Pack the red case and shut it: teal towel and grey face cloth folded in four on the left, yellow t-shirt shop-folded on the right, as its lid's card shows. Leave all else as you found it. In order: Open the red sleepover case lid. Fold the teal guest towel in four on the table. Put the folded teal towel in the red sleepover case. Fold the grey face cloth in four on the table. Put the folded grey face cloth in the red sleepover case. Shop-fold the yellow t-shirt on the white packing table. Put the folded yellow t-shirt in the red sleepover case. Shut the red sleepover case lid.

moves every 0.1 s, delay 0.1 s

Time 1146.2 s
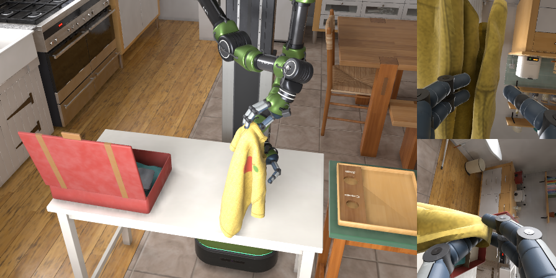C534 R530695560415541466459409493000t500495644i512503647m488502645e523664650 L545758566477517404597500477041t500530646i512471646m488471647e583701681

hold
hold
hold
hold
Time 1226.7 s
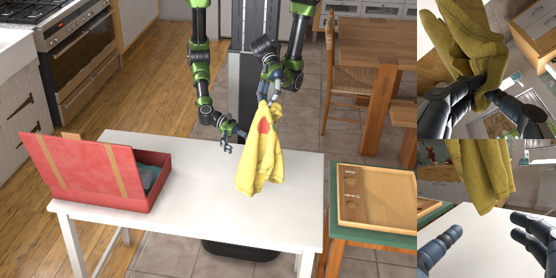C534 R527765629531520407405501469060t500461645i512538647m488538646e487717753 L550692588484571432565456438000t500504645i512492647m488491648e585718689

R489494496500492500500 L499499494493490514500
R489493495500492500500 L499500494494490514500
R488493494500493501500 L499500494494490514500
R488492493500493500500 L500500493495490515500
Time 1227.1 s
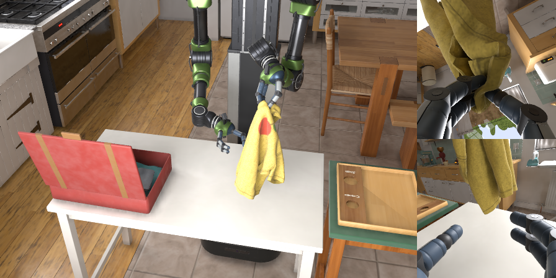C534 R524764627539519410408501460060t500461645i512538647m488538646e490718749 L549692586481563425579464450000t500504645i512492647m488491648e585718690

R488492493500493500500 L500500493495490515500
R489492493500492500500 L500500493495490515500
R489492493499492500500 L499500493496491515500
R489491492499492500500 L499500494496491516500
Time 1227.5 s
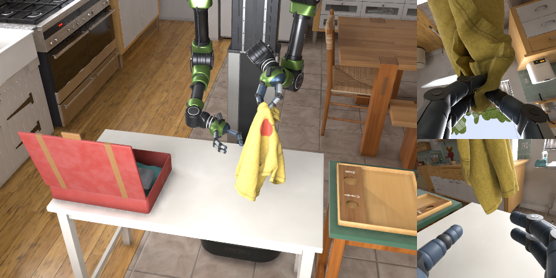C534 R520761625546519413412501453060t500461645i512538647m488538646e491719743 L549692583480556419588475461000t500504645i512492647m488491648e585718690

R489491492499493500500 L499499494497491516500
R490491491500493500500 L499499494497490516500
R491491491500493500500 L499499493498490516500
R491491491500493500500 L499499493499490516500
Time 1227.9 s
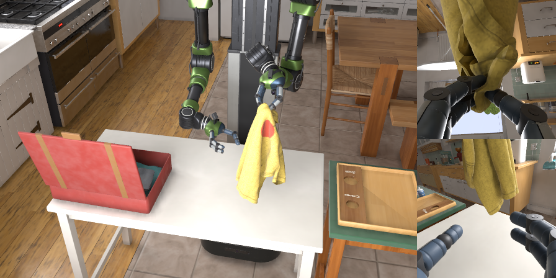C534 R517759622552518417415500447060t500461645i512538647m488538646e491720739 L548692581479550416594487469000t500504645i512492647m488491648e584718689

R491491492500494500500 L499499493500491516500
R492491491500494500500 L499500493501491516500
R492492491500494500500 L499500494501492516500
R493492491499494500500 L499499493500492516500
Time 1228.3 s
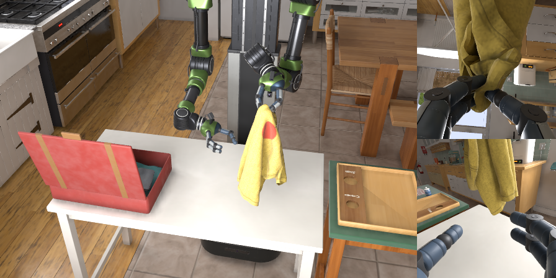C534 R515757620558518420419500441060t500461645i512538647m488538646e490720733 L548692578480546414598503478000t500504645i512492647m488491648e583717687

R493492491499494500500 L499499493500492516500
R493492491499494500500 L499500493500492516500
R493492491500494500500 L500500494500492517500
R493492491500494500500 L500500494500493517500
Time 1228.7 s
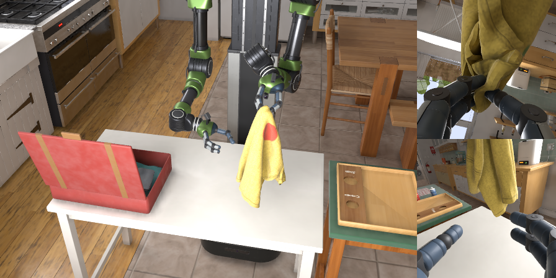C534 R513754617563518424423500436060t500461645i512538647m488538646e488720727 L547692576479543412597519487000t500504645i512492647m488491648e581717684

R494492491500494500500 L500499494500493517500
R494492491500495500500 L500499494500493517500
R494493492500495500500 L499499494500494517500
R495493492500496500500 L499500495500494518500
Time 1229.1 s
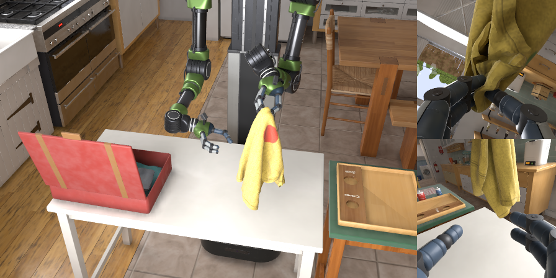C534 R510752613568518429427500431060t500461645i512538647m488538646e485720720 L547692573479539410592538495000t500504645i512492647m488491648e581716682

R495493492499496500500 L500500495499494518500
R496493492 L500499496499493518500
R497492492499497500500 L500499496500493517500
R497492493 L499499497500494517500
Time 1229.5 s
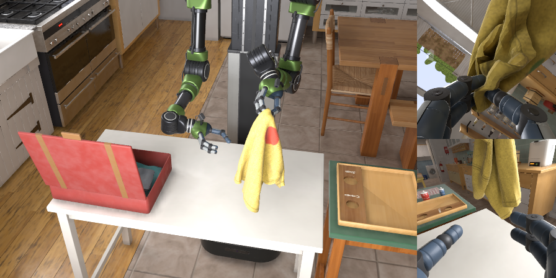C534 R509750611570517431430500429060t500461645i512538647m488538646e484719717 L547693572478535409585553500000t500504645i512492647m488491648e581716681

R498493494 L499500497500494517500
R498493494 L500500498500494517500
R499493494 L500500498500494517500
R499493494 L500499498501494517500
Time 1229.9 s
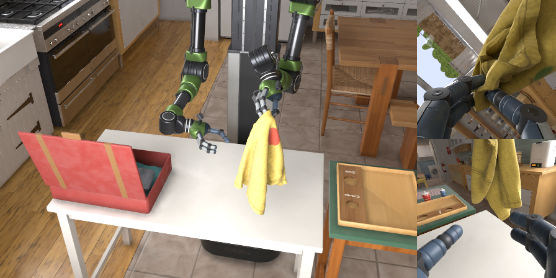C534 R508748609572517432431500427060t500461645i512538647m488538646e483718714 L546693570478531407574567505000t500504645i512492647m488491648e581715680

R499493495 L500499498501494518500
R499494495 L500499499502494518500
R499494495 L500500499502494518500
R499494495 L500500499503495518500
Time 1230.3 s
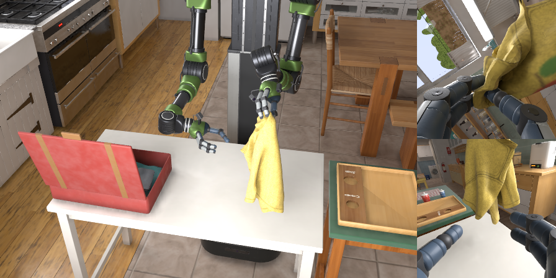C534 R508746607572517432431500427060t500461645i512538647m488538646e482718712 L546693569479528406558581511000t500504645i512492647m488491648e582715679

R500494495 L500500499503495517500
R500494496 L500500499503495517500
R500494496 L500500499503495517500t500470479
R500494496 L500500499503496518500
